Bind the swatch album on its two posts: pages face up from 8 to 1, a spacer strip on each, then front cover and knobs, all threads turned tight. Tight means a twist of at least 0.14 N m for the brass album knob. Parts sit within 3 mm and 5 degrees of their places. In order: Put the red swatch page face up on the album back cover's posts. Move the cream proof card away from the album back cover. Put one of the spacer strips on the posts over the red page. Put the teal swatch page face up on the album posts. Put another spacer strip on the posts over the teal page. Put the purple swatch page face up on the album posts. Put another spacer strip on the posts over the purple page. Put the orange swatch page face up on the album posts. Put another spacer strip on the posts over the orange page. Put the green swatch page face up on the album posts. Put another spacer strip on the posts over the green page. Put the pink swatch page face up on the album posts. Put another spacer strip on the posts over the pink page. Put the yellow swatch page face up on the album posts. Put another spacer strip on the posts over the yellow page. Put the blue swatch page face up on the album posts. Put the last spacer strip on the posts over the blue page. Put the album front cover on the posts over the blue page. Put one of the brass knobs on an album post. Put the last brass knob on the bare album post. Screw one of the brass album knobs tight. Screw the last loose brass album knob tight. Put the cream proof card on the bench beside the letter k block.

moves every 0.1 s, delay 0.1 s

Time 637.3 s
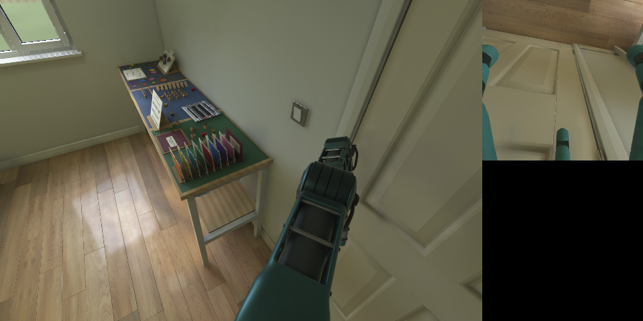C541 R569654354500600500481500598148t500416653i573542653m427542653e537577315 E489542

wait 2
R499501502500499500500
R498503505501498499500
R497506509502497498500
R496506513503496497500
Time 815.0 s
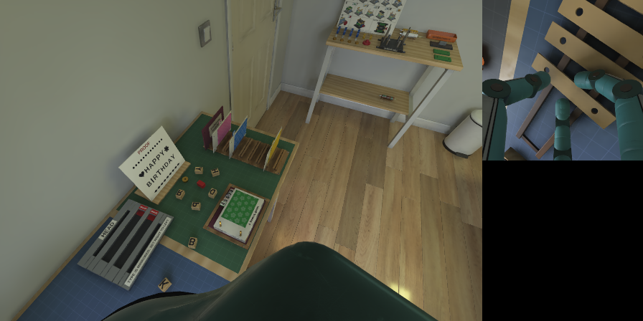C551 R357686187473588462551547572032t500475653i521512652m479512653e446637231 E448552

hold
Rt500504500i498499501m503498500
Rt500506500i496498501m505497500
Ri496498500
Rt500503498i496498498m504498498
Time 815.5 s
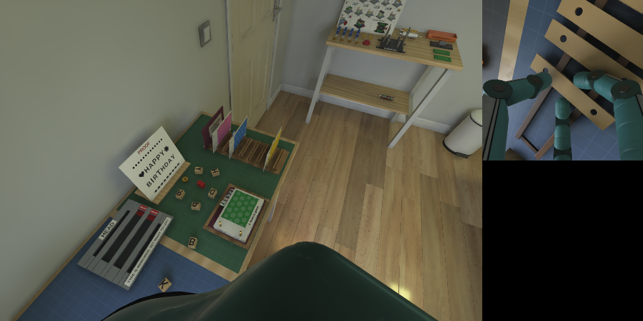C552 R356686187473588462551547572028t500478653i520511653m481511653e446637231 E448552

Rt500501499i497499499m502499499
hold
Rt500500501i497498500
hold
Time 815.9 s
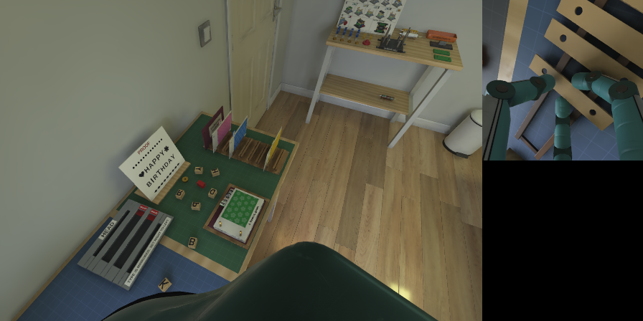C551 R357686187473588462551547572024t500481652i518511653m482510653e446637231 E448552

Rm503498499
R500499500i496498499
R500496500
R501492501m504498499
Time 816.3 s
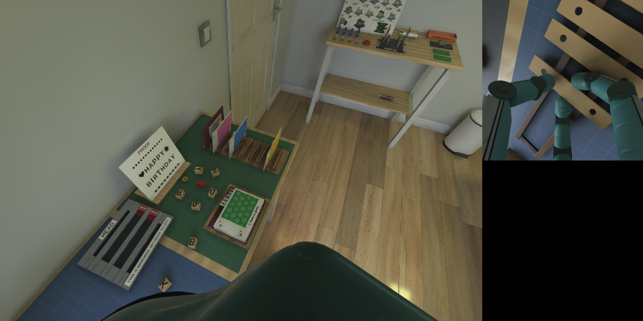C551 R356686187473588462551547572023t500481653i518510653m482510653e446637231 E448552

R504484504i496498498
R509478510
R521476527498504500500i495497498
R534479545496509499500m505497498
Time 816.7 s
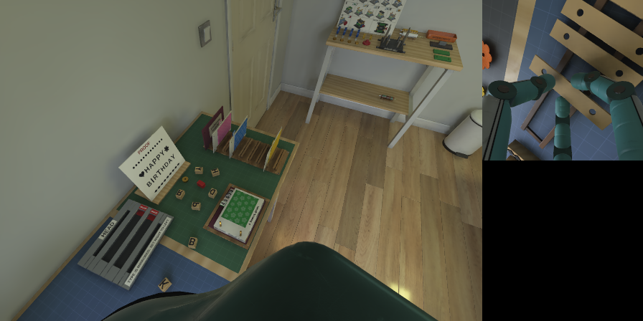C551 R358680189473588462551547572023t500481653i517510653m482510653e449638232 E448552

R543484555495511498500i495497498
R545488557496511498500
R545492556497511498500i495497497m506497497
R545493556498512498500
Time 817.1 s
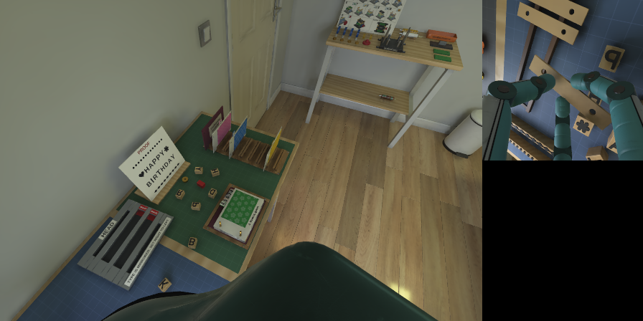C552 R374673210468586461561550561023t500481653i517510653m482510653e467646239 E448552

R545494555499513497500m506496497
R546495554500513497500
R547495554500513497500
R548495553501514497500m506496497
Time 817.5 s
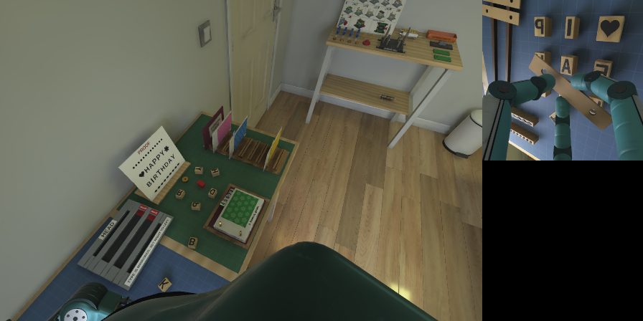C551 R392670233464586465572550548022t500481653i517510653m483510653e485649240 E448552

R549495553501515497500i494497497
R549496552502516497500m507496497
R549496551502516497500
R551496551502516497500
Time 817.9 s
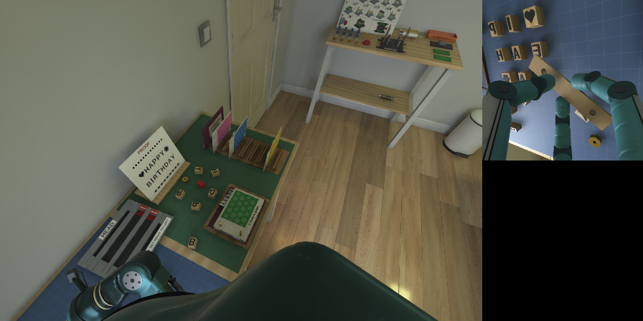C552 R412667255460588474582547532022t500481653i517510652m483510653e494648233 E448552

R552497551502517497500i493496497
R552497550503517497500
R553497548503517498500m507496497
R555497547503517498500
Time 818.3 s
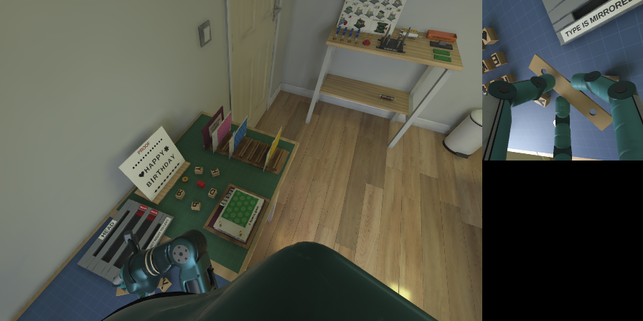C551 R433666277458590486589544512022t500481653i517510652m483510653e492648229 E448552

R557498546503517499500
R558499545503517499500i492496498m508496497
R558500543504517500500
R559501542503518500500
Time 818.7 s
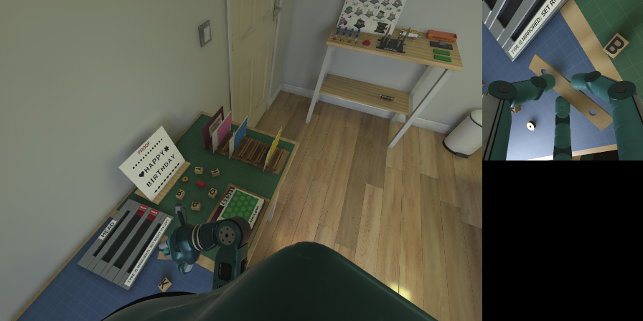C551 R457665296456590500590544492022t500481653i517510653m483510653e489649235 E448552

R561505540503518501500i492495497
R559508536503518502500i492495496
R544510525502514502500
R527510515501510501500
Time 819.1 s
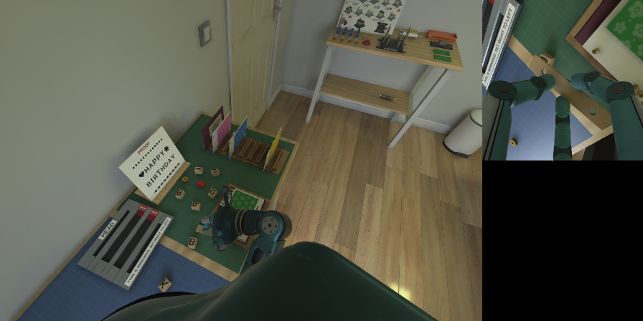C552 R481666312456588515584547471022t500481653i517510653m483510653e493648244 E448552

R512507507501505500500i492495496
Rm509495496
hold
Ri491495495
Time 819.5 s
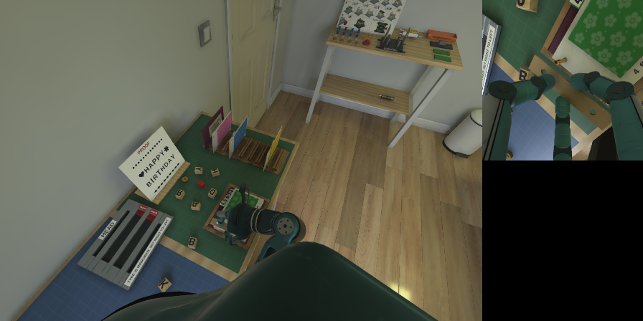C551 R488669317456588519580548464022t500481653i517510653m483510653e495648246 E448552

R501500501
R503504506499501500500
R505507510498501501500
R504507508499501501500
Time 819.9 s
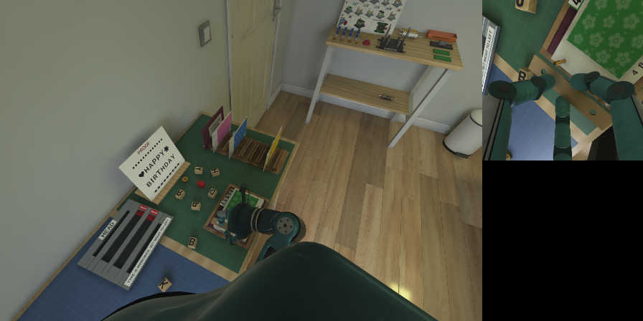C551 R488670318456588519580548464022t500481653i517510652m483510653e495648247 E448552

R502506503m510494496
R500505500
R500504499m510494495
R500506499
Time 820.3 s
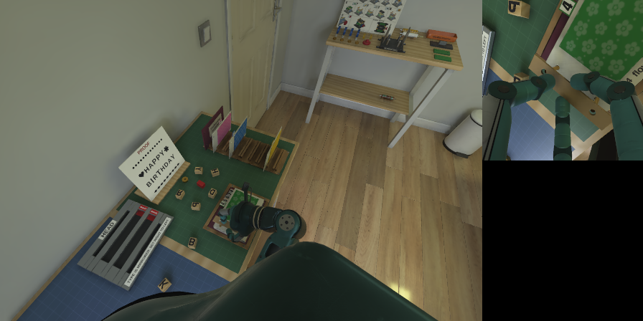C552 R489672319456588519579548463022t500481653i517510652m483510653e496648248 E448552

R500508500
hold
hold
hold
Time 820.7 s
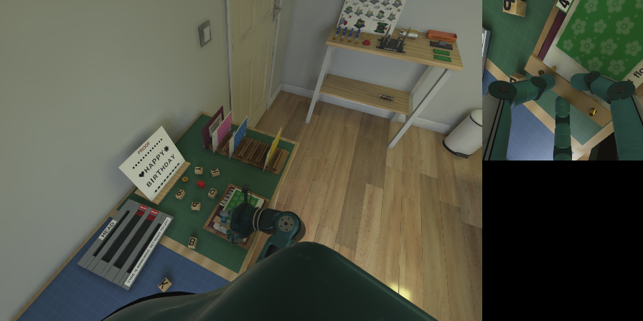C551 R489675320456588519579548463022t500481653i517510652m483510653e495648247 E448552

R500493500m510494495
R500486500
R500488500i490494496
hold
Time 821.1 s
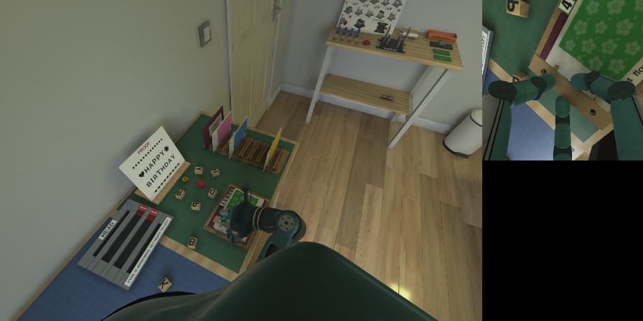C552 R489672319456588519579548463022t500481653i517510652m483510653e496648248 E448552

hold
Ri490494495
R500501500499499499500
R498503501497496494500i489494495
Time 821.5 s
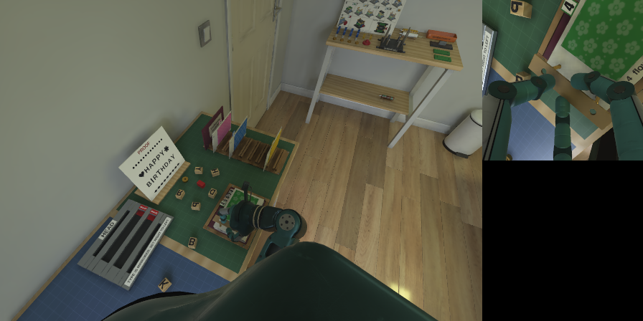C551 R489671319456588519579548463022t500481653i517510653m483510653e496648248 E448552

R496505502496494490500
R497505502497495492500
R499504501
R500503500
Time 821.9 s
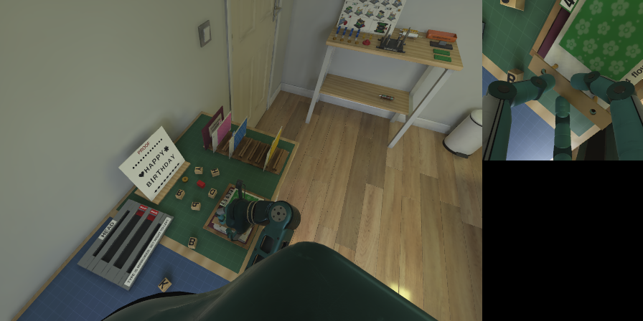C552 R489673320464592513586538466022t500481653i517510653m483510653e496647251 E448552

R499501499i489494495
R499501498i489494494
R500501498m510494495
R501501499
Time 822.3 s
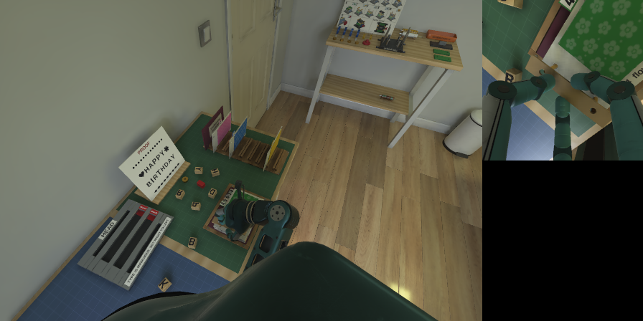C551 R488673320464593512586538466022t500481653i517510653m484509652e496648251 E448552

R501502500
R500504500i489493495
R500506500
R500507500
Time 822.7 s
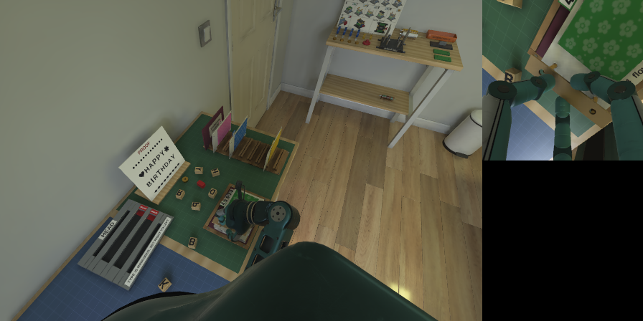C551 R489674320464592513586538466021t500481653i517510652m483510652e496648251 E448552

hold
hold
R499498500
R499492500
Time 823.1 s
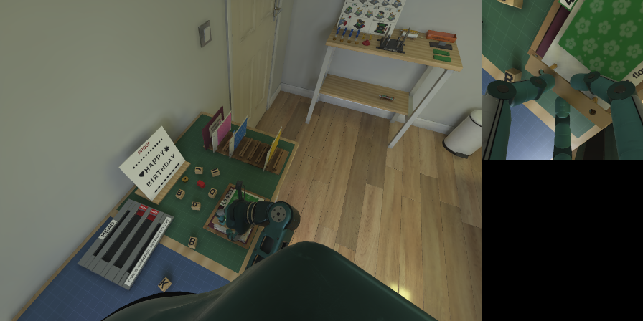C551 R489674320463592513586539467022t500481652i517510652m484510652e496648251 E448552

R499492501499500499500i488493495
hold
hold
Rm511494495
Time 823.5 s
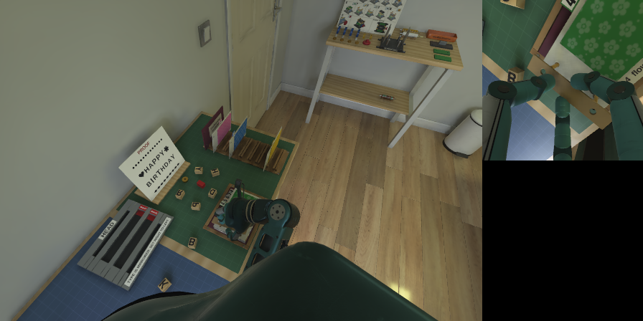C552 R488671319464593512586537466022t500481653i517510653m483510652e496647251 E448552

hold
hold
R500502500499500499500i488493494
R500504500499501498500
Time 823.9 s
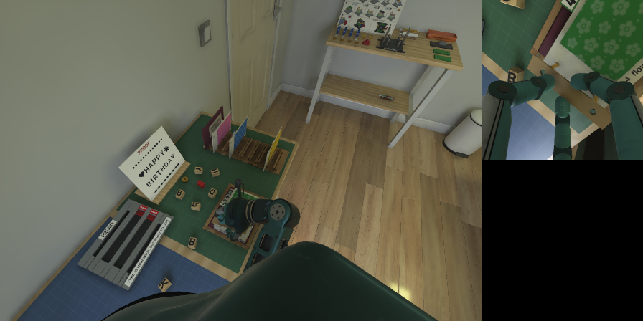C552 R488671319465593512586537466022t500481653i517510653m483510653e496647251 E448552

R500505500499501498500
R500504501
hold
R499501500
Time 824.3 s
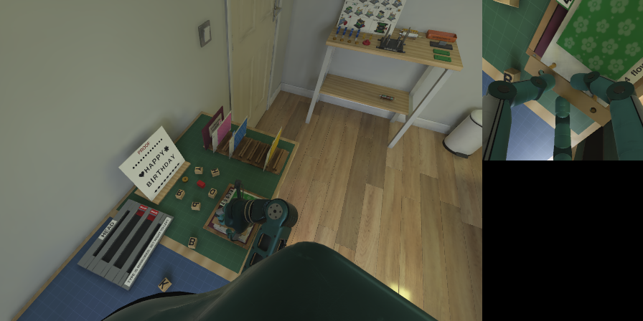C551 R489673320467594511587535465022t500481653i517510653m483510653e496647251 E448552

R499501499i487493494
R499501498
R500502498
R501502499i487493493
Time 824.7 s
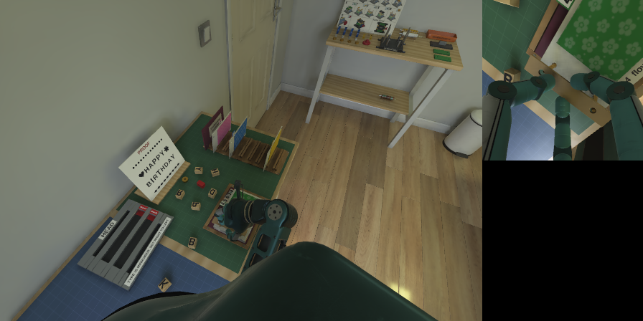C552 R488673319467594511587535465022t500481653i517510653m483510653e496647251 E448552

R501505500m512493494
R500507500
R500508500
hold
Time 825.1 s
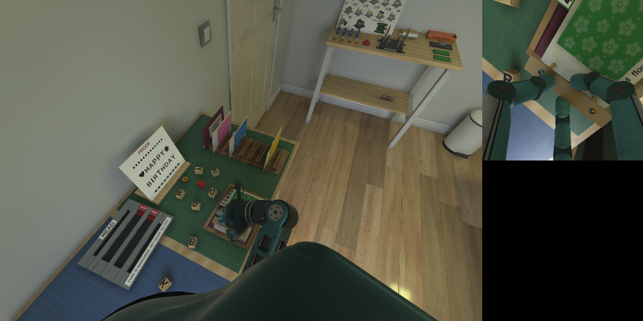C551 R489674320466593512587536465022t500481652i516509652m483510652e496648251 E448552

hold
R500499500
R500493500
R499492501
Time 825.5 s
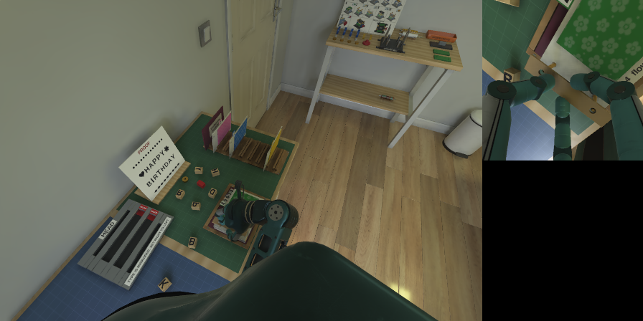C551 R489673319466593511587536465022t500481653i516509652m483510653e496647251 E448552

hold
hold
hold
Ri487493494
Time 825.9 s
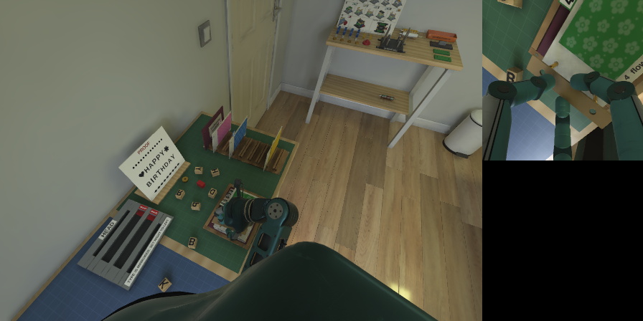C551 R488671320467594511587535465021t500481653i516509652m483510653e496647252 E448552

hold
R500503500499500499500
R500505500
R500505500
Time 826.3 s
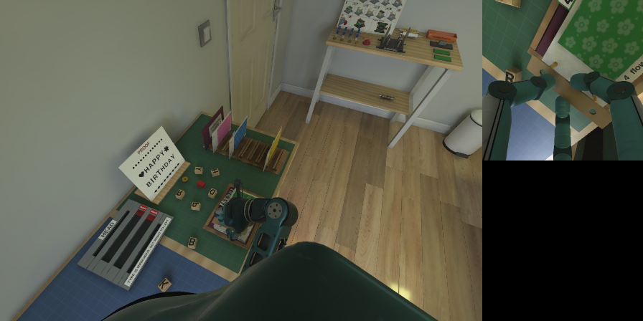C552 R489672319468594510587534464022t500481653i517510652m483510652e496647251 E448552

R500504501499500500500
Rm513493494
R499502500
R499502499
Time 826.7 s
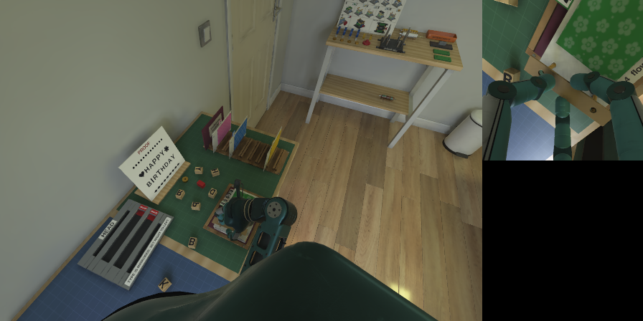C551 R489673320467594509587534464022t500481653i517510652m483510653e496647252 E448552

R500502498
hold
R501503499
R500505500
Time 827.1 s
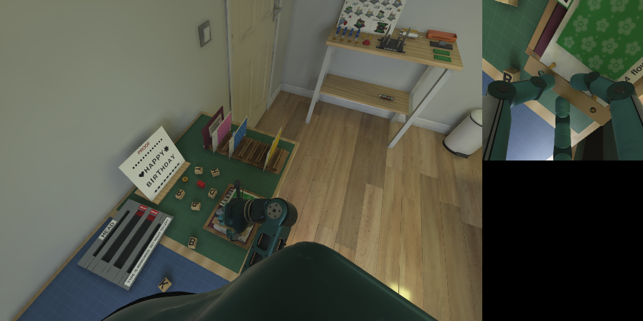C552 R489673319467594510587534464022t500481653i516510652m483510653e496647251 E448552

R500508500m513492493
R499508500
hold
R499508500
